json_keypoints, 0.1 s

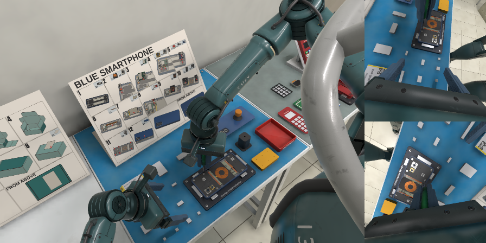R 397 -136 884, 0 0 -100, 88 48 0, 12. L 401 8 866, -16 -62 -76, -97 25 0, 100. Base. Camera 151 191 1525, 46 -48 -75, -77 -64 -7
{"right": {"points": [396.8, -135.4, 1003.5, 382.9, -143.5, 883.5, 411.2, -128.1, 883.6]}, "left": {"points": [420.7, 82.6, 958.1, 343.3, 22.5, 866.4, 459.5, -7.2, 866.3]}, "base": [0.0, 0.0, 0.000]}

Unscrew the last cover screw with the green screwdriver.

{"right": {"points": [396.4, -134.7, 1001.5, 391.8, -143.5, 881.5, 402.1, -126.4, 881.6]}, "left": {"points": [420.8, 82.5, 958.0, 343.4, 22.4, 866.3, 459.6, -7.3, 866.1]}, "base": [0.1, 0.0, 0.000]}
